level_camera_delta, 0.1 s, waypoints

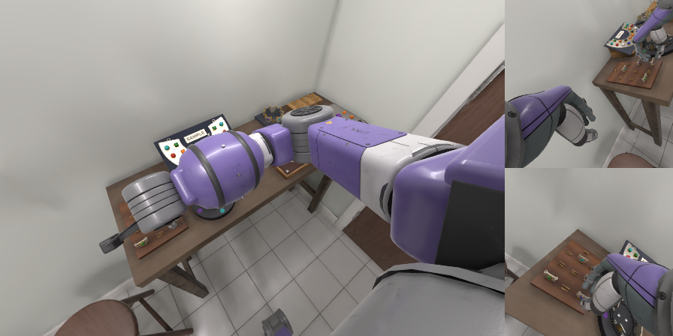R -202 455 197, 5 100 -7, -59 9 80, 15, tips 15 31 124, 24 62 126, 6 62 125, -10 40 66. L -448 381 27, 0 100 0, 14 0 -99, 15, tips 15 -32 124, 23 -62 125, 6 -62 125, -10 -40 66. Base. Head -34 52. Camera 507, 0 79 62, 100 0 0

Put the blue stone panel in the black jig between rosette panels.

R500512500501500501499t500500500i500500500m500500500r500500500 L500500500500500500501t500500500i500500500m500500500r500499499 B500500500 E502497
